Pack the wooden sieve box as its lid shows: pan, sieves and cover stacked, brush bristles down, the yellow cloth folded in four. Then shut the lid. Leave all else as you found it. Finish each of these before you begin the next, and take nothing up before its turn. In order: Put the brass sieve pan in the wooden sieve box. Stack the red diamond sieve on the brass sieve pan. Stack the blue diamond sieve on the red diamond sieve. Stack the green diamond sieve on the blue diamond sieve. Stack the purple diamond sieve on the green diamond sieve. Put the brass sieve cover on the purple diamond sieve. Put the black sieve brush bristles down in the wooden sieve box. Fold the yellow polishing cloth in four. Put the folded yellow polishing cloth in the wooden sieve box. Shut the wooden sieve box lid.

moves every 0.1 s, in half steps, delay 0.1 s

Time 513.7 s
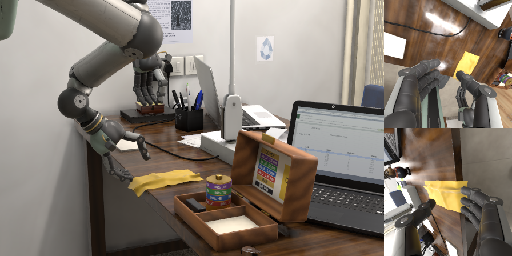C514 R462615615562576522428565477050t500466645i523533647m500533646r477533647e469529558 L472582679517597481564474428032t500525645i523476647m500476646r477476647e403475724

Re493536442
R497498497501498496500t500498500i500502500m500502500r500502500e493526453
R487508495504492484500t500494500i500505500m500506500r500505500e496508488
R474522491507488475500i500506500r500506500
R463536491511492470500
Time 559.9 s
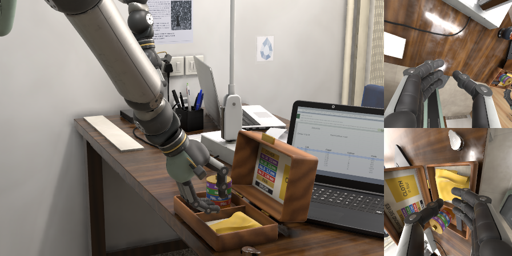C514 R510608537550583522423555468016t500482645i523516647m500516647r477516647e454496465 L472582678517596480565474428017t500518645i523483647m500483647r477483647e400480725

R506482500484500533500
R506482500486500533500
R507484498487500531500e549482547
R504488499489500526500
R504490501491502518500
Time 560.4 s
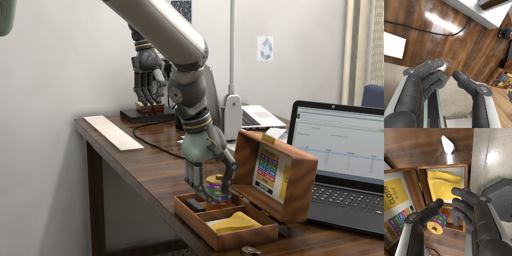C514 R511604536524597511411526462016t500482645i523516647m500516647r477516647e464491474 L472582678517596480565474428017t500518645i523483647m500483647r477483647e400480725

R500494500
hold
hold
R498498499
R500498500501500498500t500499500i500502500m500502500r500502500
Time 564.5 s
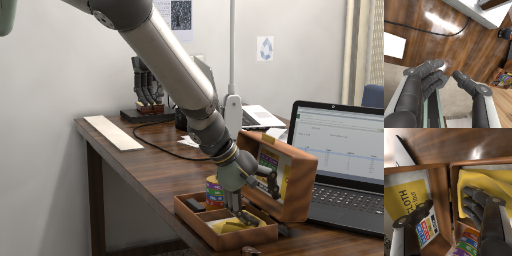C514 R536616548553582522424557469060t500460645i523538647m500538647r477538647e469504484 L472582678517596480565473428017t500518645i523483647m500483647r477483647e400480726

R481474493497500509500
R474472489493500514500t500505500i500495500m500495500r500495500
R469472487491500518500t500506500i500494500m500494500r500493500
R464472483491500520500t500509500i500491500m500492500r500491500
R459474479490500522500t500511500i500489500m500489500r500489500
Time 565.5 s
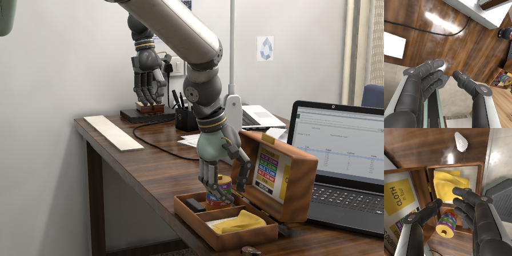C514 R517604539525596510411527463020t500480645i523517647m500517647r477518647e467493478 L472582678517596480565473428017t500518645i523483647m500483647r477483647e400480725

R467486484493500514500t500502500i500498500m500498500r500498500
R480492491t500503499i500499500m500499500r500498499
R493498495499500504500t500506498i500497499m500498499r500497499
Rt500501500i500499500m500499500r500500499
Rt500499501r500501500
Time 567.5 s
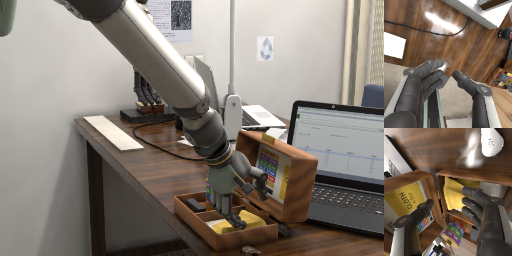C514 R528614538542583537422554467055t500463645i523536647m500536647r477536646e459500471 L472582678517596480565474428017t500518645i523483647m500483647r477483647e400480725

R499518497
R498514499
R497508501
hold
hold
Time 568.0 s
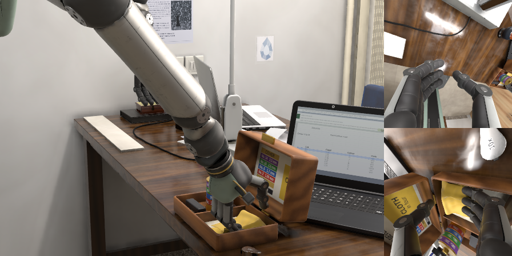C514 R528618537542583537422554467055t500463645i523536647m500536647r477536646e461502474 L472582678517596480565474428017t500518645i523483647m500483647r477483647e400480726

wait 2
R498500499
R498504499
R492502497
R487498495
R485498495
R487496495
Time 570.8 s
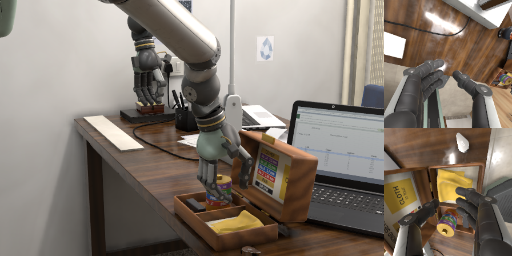C514 R517602539523597510411525463031t500475645i523524647m500524647r477524647e468492478 L472582678517596480565474428017t500518645i523483647m500483647r477483647e400480726

R503428522490500522500t500502500i500498500m500498500r500498500
R525416532491500518500t500506498i500496499m500496499r500497499e543460558
R538414541491500518500t500502500i500497500m500498500r500498500e548456574
R545418546492500516500t500502500i500498500e545458582
R553432553495500513500t500505499i500497500m500497500r500497500e545452593 Le503502497
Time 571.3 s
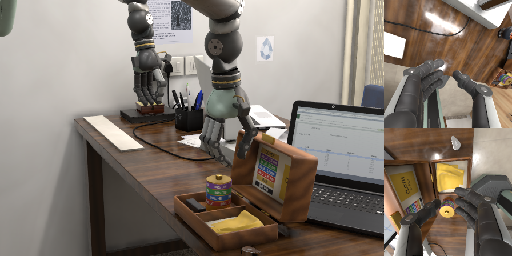C514 R520584545506600503408507462026t500478644i523521646m500521646r477522646e476484489 L472582678517596480565474428017t500518645i523483647m500483647r477483647e400479725

R559446555497500509500t500499500i500499500m500501500r500501500e540446601
R568456558t500503499i500498499m500498499r500498499e534462606
R565470555t500499501i500501500m500500501r500499500e526484605
R552484544t500499501i500501500m500499500r500499500e518500585
R536490530m500500501
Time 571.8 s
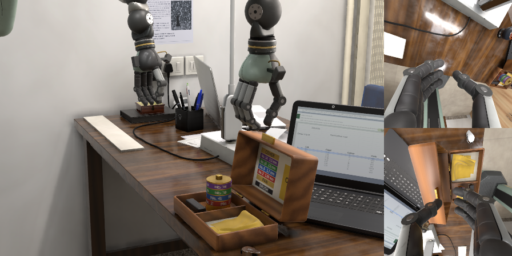C514 R537571560499600500408499462023t500480644i523519646m500520646r477520646e485473514 L472582679518596480565473428017t500518645i523483647m500483647r477483647e400479726

R518494515
hold
hold
hold
hold
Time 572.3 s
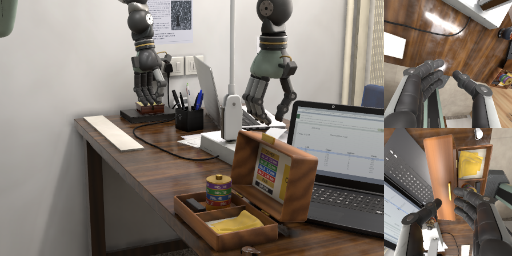C514 R542570564500600500408500461024t500478645i523520646m500520647r477520646e486474522 L472582679518596480565473428017t500518645i523483647m500483647r477483647e400479726

hold
R499500497
R499500496
hold
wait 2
R495514496t500501499m500499499r500501500
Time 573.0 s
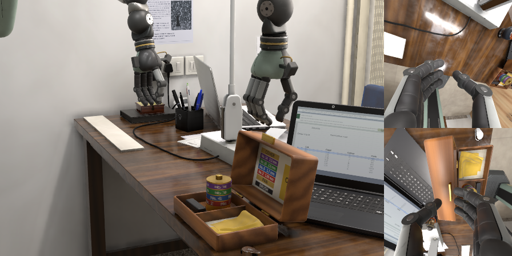C514 R543570564500600500408500461024t500478645i523520646m500520647r477520646e486474521 L472582679517596480565473428017t500518645i523483647m500483647r477483647e400479726

R491530495t500504499i500499500m500497499r500499500
R491534495t500501500
R493532495t500503500i500496500m500497500r500496500
R493528495i500498500m500499500r500499500
R491524495501500498500t500500501i500499500
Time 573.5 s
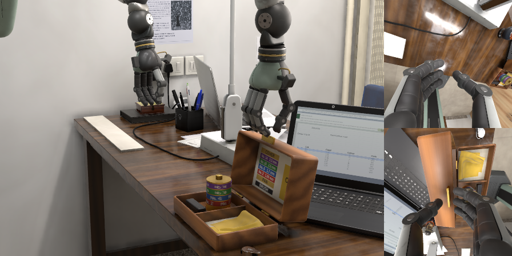C514 R542577563500600500408500462020t500480645i523519646m500517646r477519646e487478521 L472582679517596480565473428017t500518645i523483647m500483647r477483647e400479726

R482510491503500492500t500503500i500497500m500497500r500498500
R472496488505500485500t500501500i500499500m500499500r500499500
R464490483509500482500t500505498i500497499m500497499r500497499
R458492481509500480500t500509497i500496499m500497499r500496499
R456496480510500478500t500510496m500496499r500496499
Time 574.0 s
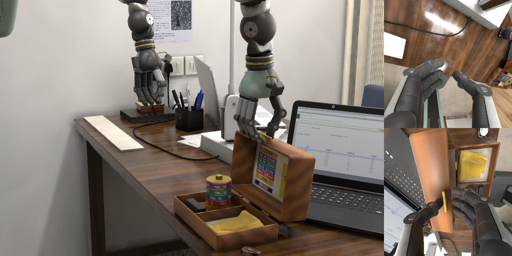C514 R536580561509600504408509462016t500482645i523516646m500515646r477517646e484478508 L472582679517596480565473428017t500518645i523483647m500483647r477483647e400479726

R452498479511500474500t500509497i500496499m500496499r500496499
R449502477512500472500i500497499m500496499r500497499
R447506477512500472500t500505499i500497500r500497500
R445510476513500471500e452514426
R444516478515500471500t500503499
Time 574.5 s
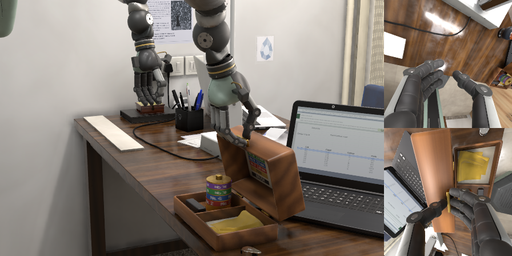C514 R524580556532594513413534464004t500490642i523512645m500511645r477512645e473481485 L472582678517596480565473428017t500518645i523483647m500483647r477483647e400479726

R442522477515500469500t500502500m500498500
R444526478513500469500t500500501i500499500r500499500
R449528482513500471500t500499501m500499501r500500501
R455530484512500472500e440546453
R461532484511500474500t500499500e446554466
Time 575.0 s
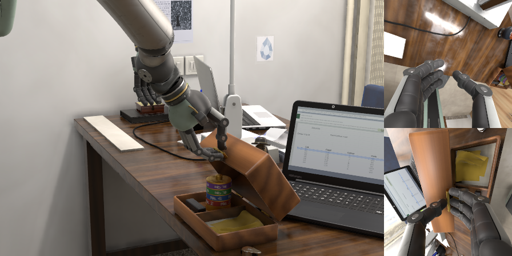C514 R510586551556579523427561470004t500489644i523511646m500511646r477511646e457488467 L472582678517596480565473428017t500518645i523483647m500483647r477483647e400479725

R464534483511500474500e462554482
R467534484511498474500t500499501i500500501e477556498
R467542484512498472500e491566514
R467550484513500469500t500499501e500582530
R471552487514500467500t500498500i500502500m500503500r500502500
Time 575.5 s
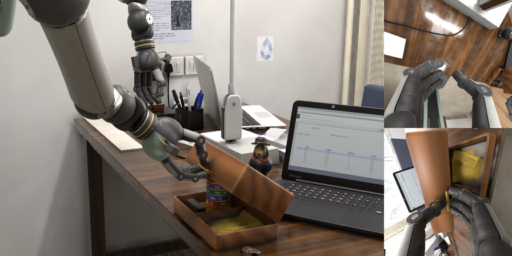C514 R500596546574560531445580478005t500488644i523511647m500511646r477512647e448507465 L472582678518596480565473428017t500518645i523483647m500483647r477483647e401479725

R472554490511500468500
R477550492511500470500t500499500i500501500m500501500r500501500e481594542
R481548493512502472500t500498500i500502500m500501500r500501500e465590538
R483546494511502474500m500501500e459584536
R486542497511500476500e457576538
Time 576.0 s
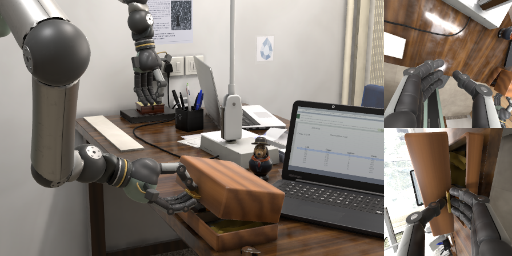C514 R495609543586536536466593486009t500486644i523513647m500513646r477513647e444526473 L472582678517596480565473428017t500518645i523483647m500483647r477483647e401479725

R490540499508500477500e456568535
R494534498507502481500e456558535
R495524496504502489500e470540525
R496508499e488514509
hold
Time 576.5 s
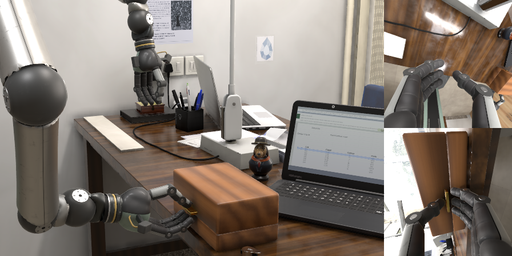C514 R493618543591518538484598493012t500485645i523514647m500514647r477514647e433543482 L472582678518596480565473428017t500518645i523483647m500483647r477483647e401479725

R500498500
Rt500499500i500501500m500501500r500501500
R485498495t500495500i500504500m500504500r500504500
R467496486t500499500i500501500m500501500r500501500e476500485
R450480478t500496500i500503500m500503500r500504500e463492468
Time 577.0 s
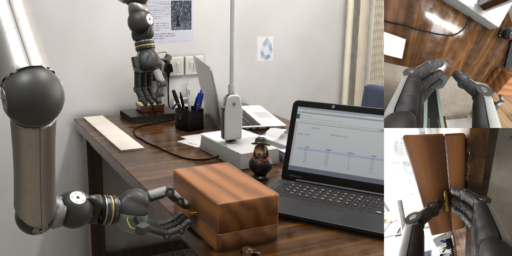C514 R491618542591518538483598493015t500483645i523516647m500516647r477516647e433543481 L472582678517596480565474428017t500518645i523483647m500483647r477483647e401479725

R445458476t500494500i500506500m500506500r500506500e459478454
R452452479501500498500t500490500i500509500m500509500r500509500e465472456
R465460485t500489500i500510500m500510500r500510500e472476467
R479474493e484486479
Re494494492
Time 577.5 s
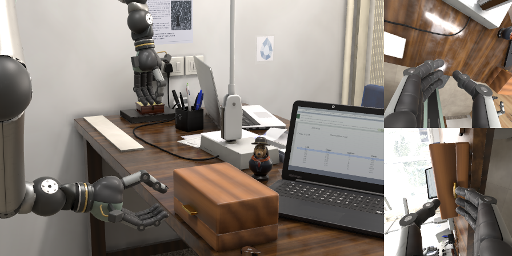C514 R479609537591518537483598493034t500474645i523525647m500525647r477525647e423537471 L472582678518596480565473428017t500518645i523483647m500483647r477483647e401479725

Ri500502500m500502500
hold
hold
R498498499
hold
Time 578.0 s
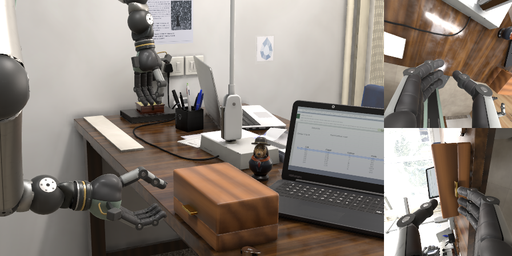C514 R479608537591518538484598493040t500470645i523528647m500528647r477528647e422537470 L472582678517596480565473428017t500518645i523483647m500483647r477483647e401479725

hold
hold
hold
hold
hold
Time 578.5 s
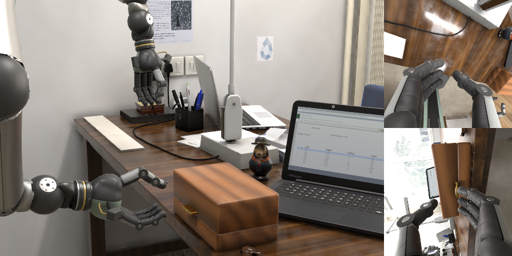C514 R479608537591517538484598493040t500470645i523528647m500528647r477528647e422537470 L472582678517596480565473428017t500518645i523483647m500483647r477483647e401479725

done
